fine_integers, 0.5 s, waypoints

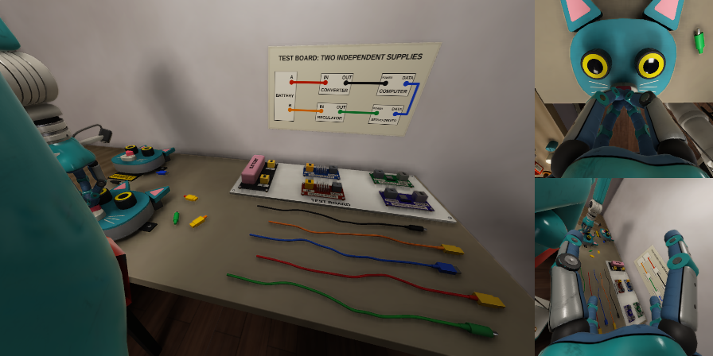R 288 -114 453, 2 98 -18, 99 -3 -11, 126, tips 0 -73 123, 72 0 123, 0 72 123, -72 0 123. L 80 517 84, 0 1 -100, 98 -21 0, 0, tips 0 6 123, 6 0 123, 0 -6 123, -6 0 123. Base. Head 46 31. Camera 138 62 310, 60 61 -52, 72 -70 0
28750,-11435,45309,-14090,-12439,-10547,12610,0,-7256,12322,7237,0,12328,0,7237,12328,-7237,0,12328,7999,51682,8447,-24424,-19712,-86,0,0,556,12331,613,0,12327,0,-588,12312,-555,0,12332,0,0,0,7987,5463

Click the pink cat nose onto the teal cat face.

28816,-11140,45341,-14111,-12453,-10531,12610,0,-7253,12323,7235,0,12329,0,7235,12329,-7235,0,12329,8069,51800,8271,-24471,-19763,2,0,0,-2644,9331,-3487,0,7627,0,3491,7757,3645,0,7532,-4,2,0,8007,5463
